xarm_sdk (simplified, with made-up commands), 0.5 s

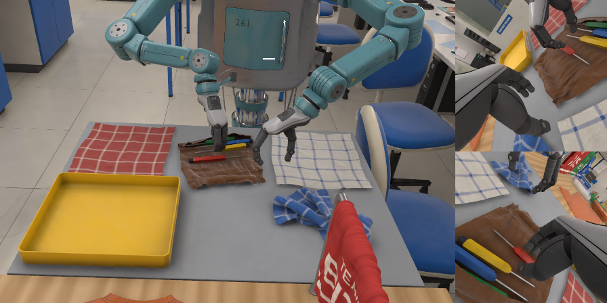R 478 -65 49, -4 -1 -100, 92 39 -4, 27, tips 15 25 124, 21 68 125, 4 67 125. L 567 93 83, 15 0 -99, -37 93 -6, 61, tips 15 -9 124, 21 -85 125, 4 -85 125. Base. Camera 1446 62 685, -82 -8 -56, -13 99 5
right.set_servo_cartesian([477.5, -64.6, 49.0, -177.9, -0.6, 113.0])
right.set_gripper_position(240)
right.move_thumb(15.4, 25.4, 124.1)
right.move_index(20.8, 67.7, 125.2)
right.move_middle(4.4, 67.4, 125.2)
left.set_servo_cartesian([567.1, 92.6, 82.8, -176.5, 7.8, -157.7])
left.set_gripper_position(542)
left.move_thumb(15.3, -8.9, 124.4)
left.move_index(21.3, -85.1, 125.1)
left.move_middle(4.1, -85.1, 125.0)
base.move(0.0, 0.0, 0.0)

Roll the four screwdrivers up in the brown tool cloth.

right.set_servo_cartesian([448.7, -34.9, 44.7, -179.7, 0.2, 115.6])
right.set_gripper_position(241)
right.move_thumb(15.6, 25.5, 124.2)
right.move_index(20.7, 67.8, 125.1)
right.move_middle(4.4, 67.5, 125.2)
left.set_gripper_position(544)
left.move_thumb(15.3, -8.8, 124.4)
left.move_index(21.2, -85.3, 125.1)
left.move_middle(4.2, -85.3, 125.0)
base.move(-0.1, 0.2, 0.0)
